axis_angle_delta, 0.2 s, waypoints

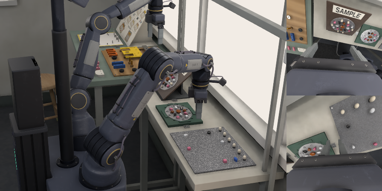R 504 -74 60, 0 0 -100, -39 -92 0, 26. L 491 351 259, 0 0 -100, 0 -100 0, 110. Base. Camera -297 -1476 857, 34 85 -41, 93 -37 1

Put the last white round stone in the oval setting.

right position: 0.8 -4.9 -0.3; rotation: -0.22 0.25 0.94 0.4
left position: 0.0 0.0 0.0; rotation: 0.92 0.40 0.01 0.1
base: 0.0 0.0 0.0
